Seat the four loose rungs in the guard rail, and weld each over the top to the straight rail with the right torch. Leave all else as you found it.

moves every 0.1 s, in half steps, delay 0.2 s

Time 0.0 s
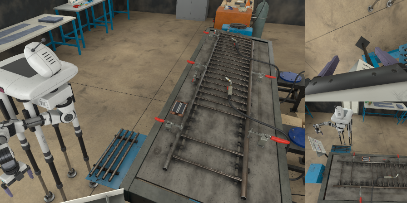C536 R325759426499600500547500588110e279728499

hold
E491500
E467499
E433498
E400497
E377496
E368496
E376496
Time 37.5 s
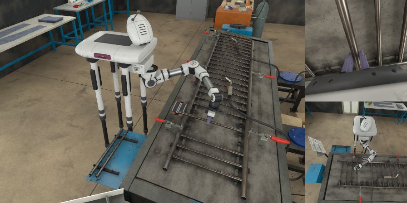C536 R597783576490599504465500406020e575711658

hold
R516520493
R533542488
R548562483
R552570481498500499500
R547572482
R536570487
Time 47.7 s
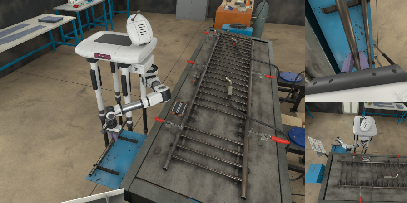C536 R432775527499600499405500531020e515706563

R610480501502476501500
R615490501501476498500
R614492503501478498500
R613492504501478498500
R613494507500476500500e572500562
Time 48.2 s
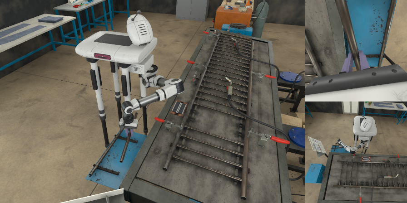C536 R464769528499600499400499509020e537701576

R613496512500476500500
R613498516503476499500
R611498522503476499500
R609500530502474501500
R607502536502474501500
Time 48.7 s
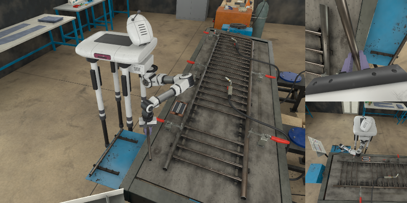C536 R491768531499600500401499489020e556700595

R605504540503474499500
R603506546503474499500
R600508551502474501500
R597510556502474501500
R595510559503474502500
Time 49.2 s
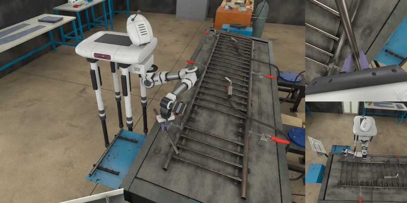C536 R520770542498600501406499465020e568700618

R594510561503474502500
R592512564503474502500
R592514564504474500500
R592512564504474500500
R592512564502474501500
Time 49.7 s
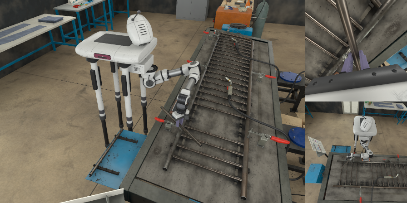C536 R545774559496600503418498443020e573702643

R592512564502474501500
R592512564502474501500
R592512564503474502500
R592512564503474502500
R592512564502474501500e492518551
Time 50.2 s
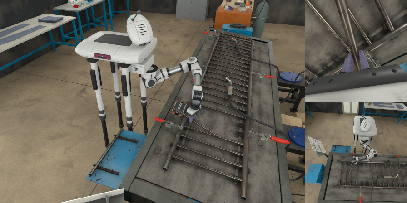C536 R570777576493600503434498425020e572704663

R592512564503474499500
R592512564503474499500
R590512563503474502500
R588512560503476502500
R573510550502480501500
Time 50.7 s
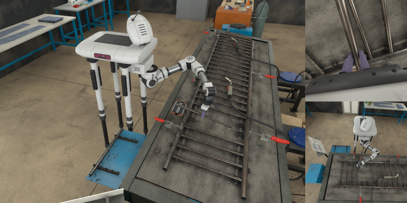C536 R594781593491599504454499411020e570708675

R552506537501484498500
R528502520501492498500
hold
hold
R500498500
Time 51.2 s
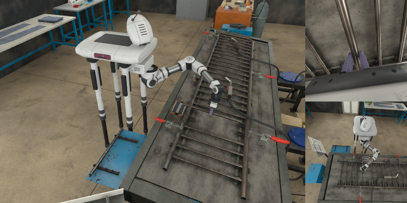C536 R606783602490599504465500406020e569710677

hold
hold
hold
R516520493
R533542488
R547562485
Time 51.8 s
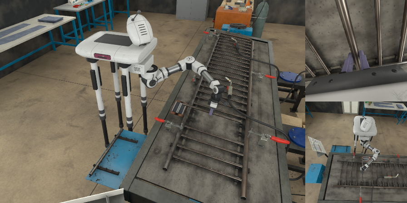C536 R608784601490599504464500407020e570711676

R552570481498498499500
R547572485
R537570490
R520560494
R504548498
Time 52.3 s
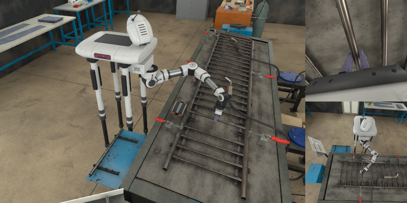C536 R619800598490599504465500406020e575723667

R497534501
R496526502
R497524501
R497522501
R497514501
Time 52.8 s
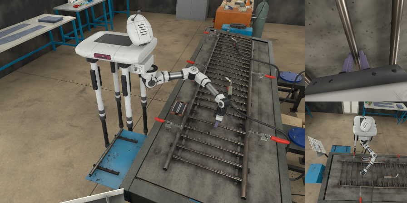C536 R620812597491600503465500406020e575729666

R497512501
R497506501
R494498501
R494498501
R497498501
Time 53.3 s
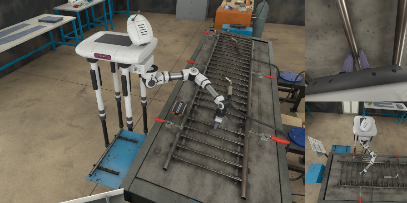C536 R619814597490599504465500406020e575730666

hold
hold
R496500502500500500517
hold
hold
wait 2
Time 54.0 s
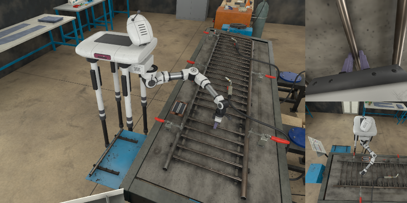C536 R619814597490599503465500406020e575729666

hold
hold
hold
R500466500
R500432500
R498406499
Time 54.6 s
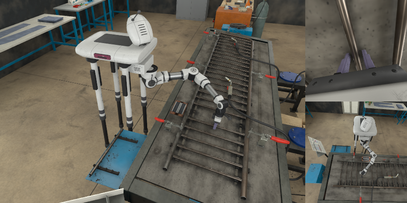C536 R618812598490599504465500406037e575728667

R494396499500502500500
R484392492500504500500
R472396485500508500500
R452410475498514499500
R432426465498520499500
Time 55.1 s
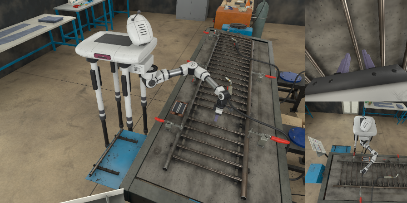C536 R616788597491599504463500407037e573713670

R418448458498526499500
R408468452497528501500
R404484450497530501500
R402490449498530499500
R404492447498530499500
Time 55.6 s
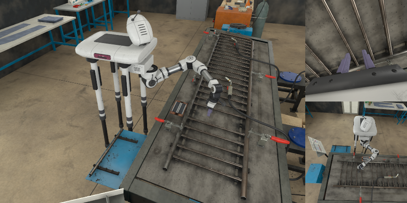C536 R595773586493600503444499417037e571704669

R404494447498530499500
R402494446497530501500
R402494449496530500500
R402492449497530498500e507498450
R402492449498530499500
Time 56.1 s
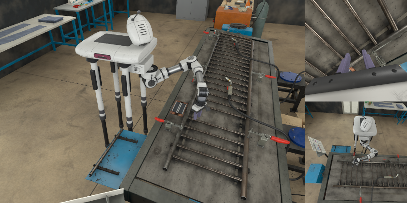C536 R569771572495600503423498436037e572702659

R401494447498530499500
R402494446497530498500
R402494449496530500500
R401494450497528501500
R399496454498528499500e490502414
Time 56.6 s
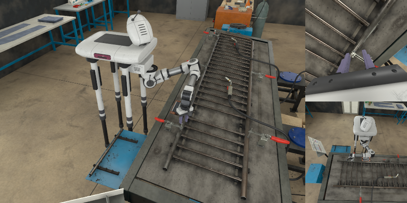C536 R542769558498600502408499460037e572700640

R397498457498528499500e494528411
R396500463498528499500e491532412
R394504469497526501500
R391506474497524501500
R388510482498524499500
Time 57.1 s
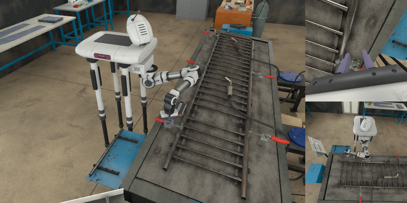C536 R515768547499600501401500485037e569704617

R390512491498522499500
R390516495498520499500
R391518500499518502500
R391518505499518502500
R391522512500516500500
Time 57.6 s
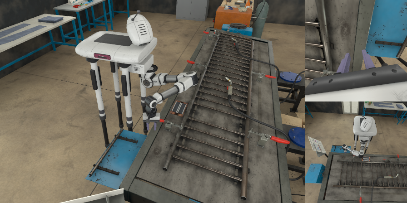C536 R485772544500600499400500506037e557703594

R391524517500514500500
R392524518499514502500
R394524519499514502500e428520434
R394524519499514502500e422520437
R392524518500514500500
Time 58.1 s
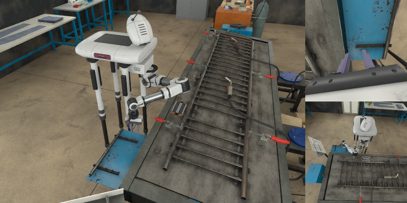C536 R456778548500600499402500520037e539705575

R394524519500514500500
R398522519499514502500
R415518515499512502500
R437514510500508500500
R468508506500504500500
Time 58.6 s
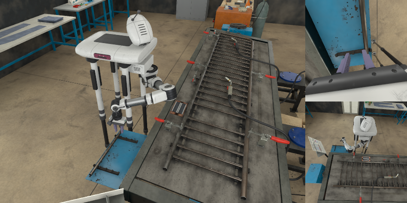C536 R428784553500600499405500532037e515709562

R489502503
hold
hold
hold
hold
hold
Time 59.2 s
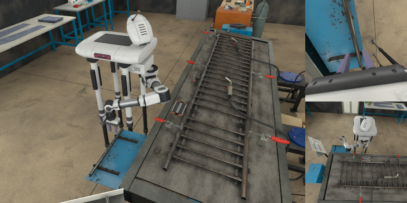C536 R422785554500600499406500535037e511710561

R493518474
R482538449
R473554429
R470562420
R473566426
R479564440499500502500
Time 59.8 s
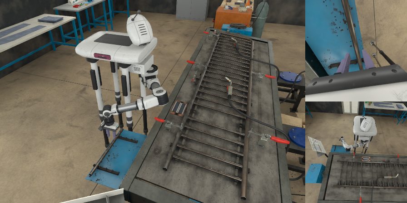C536 R418794542500600499406500535037e504718557

R487556464
R494546482
R497526493
R499510497
hold
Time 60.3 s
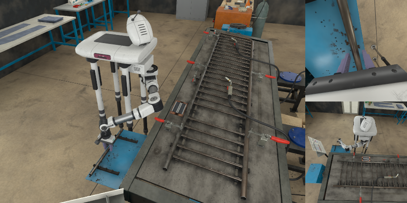C536 R414808531499600500406499535037e498726556

R500500500500500500464
hold
hold
hold
hold
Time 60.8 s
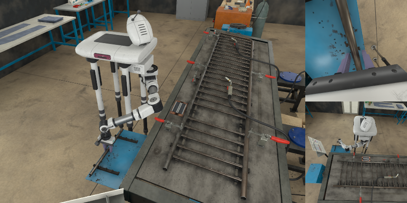C536 R414809531499600499406499535021e498726556

hold
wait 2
R500466500
R502432501
R503404499
R504394500
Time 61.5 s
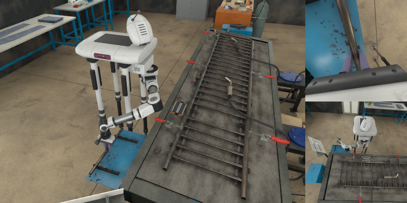C536 R414802531499600499406499535020e499723556

R514390500500498500500
R533396500500494500500
R559414499500490500500
R584434498500486500500
R601460497503482499500
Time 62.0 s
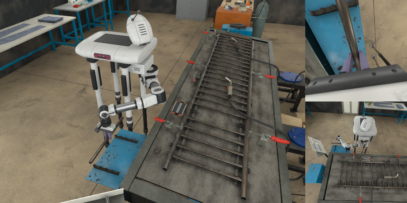C536 R424774531499600499405499530020e507709560

R609480495503482499500
R611490496500482500500
R612492494500480500500
R613494497501480498500
R613494497501480498500
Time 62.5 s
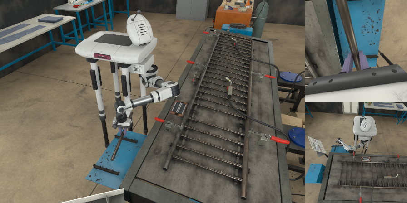C536 R450769530499600499401499514020e531704571

R610494501500480500500
R611494503500480500500
R611496511501480498500e567504566
R610496517503478499500e564506568
R608498523502478501500e559502575
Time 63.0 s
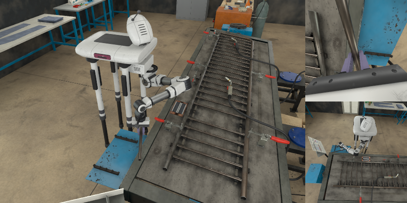C536 R480768530499600499400499496020e551703587

R607500532502478501500
R605504540503478499500
R602504545503478499500
R598506551503478499500
R596506558502478501500
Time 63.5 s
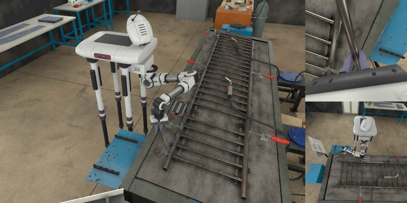C536 R508769539499600501403499475020e565703609

R593508563502478501500
R588508567502478501500
R585510572502478501500
R584510574502478501500
R584510574504478500500
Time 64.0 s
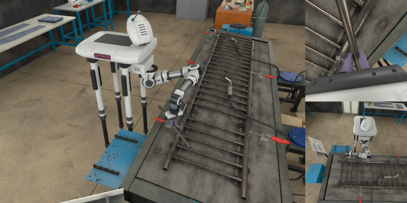C536 R535772558497600501411498454020e573704637

R582510572504478500500
R582510572503478502500
R584510574502478501500
R584510574502478501500e486516586
R584510574503478502500
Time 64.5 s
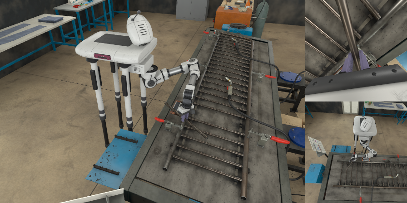C536 R556775576495600503421498438020e572706663

R585510572503478502500
R585510572503478499500
R584510574503478499500
R582510572502478501500
R582510572502478501500
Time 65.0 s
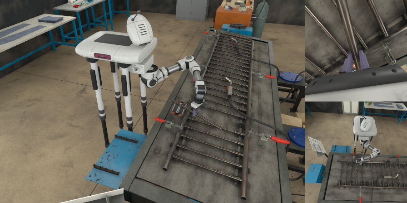C536 R578778595493600504435499424020e567710682

R584510574502478501500
R584510574503478502500
R583510571504478500500
R581510570503478499500
R578508568502480501500
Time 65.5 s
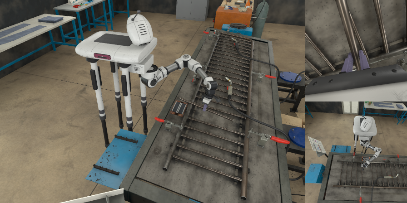C536 R601781615491599504452499412020e563712691

R566506557502484501500
R549506542501488498500
R526502523501492498500
hold
hold
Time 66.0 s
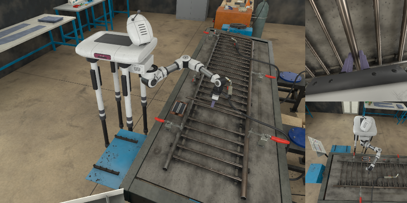C536 R616783628490599504465500406020e562714693

hold
hold
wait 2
R516520493
R535542486
R548562480
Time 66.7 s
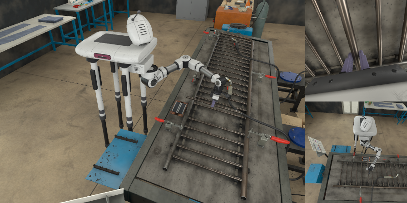C536 R616783628490599504465500406020e563715692

R553570479
R547572482
R536568485
R520560491499500497500
R504548498
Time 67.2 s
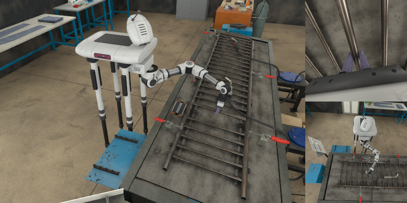C536 R629801623489599504465500406020e570727681

R498536503
R496526502
R497524501
R497520501
R497514501
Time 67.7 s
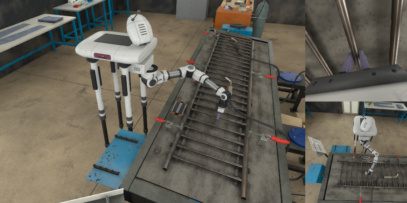C536 R630812623491600503465500406020e571732680

hold
R496512502
R493512503
R494506501
hold
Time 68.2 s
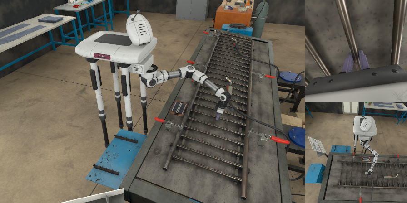C536 R629814623490599504465500406020e571733680

R497498501
hold
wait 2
R497498501500500500517
hold
hold
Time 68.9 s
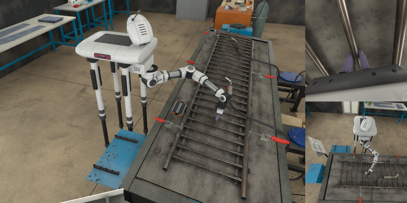C536 R628814623490599504465500406020e571733681

hold
hold
hold
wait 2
R503468499
R509434501500500500505
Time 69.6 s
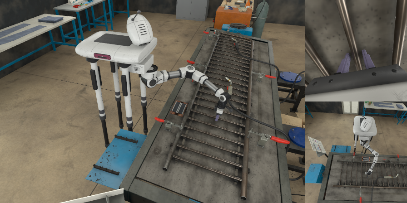C536 R628814623490599504465500406037e570733681

R515408510
R519400519500500500516
R525400535
R530404547500500500519
R531408552
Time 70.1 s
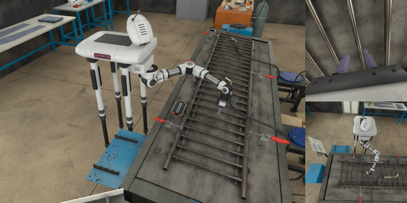C536 R632791627490599504465500406053e569721682

R529412551500500500506
R525428544
R518446532
R508472517
R504492505
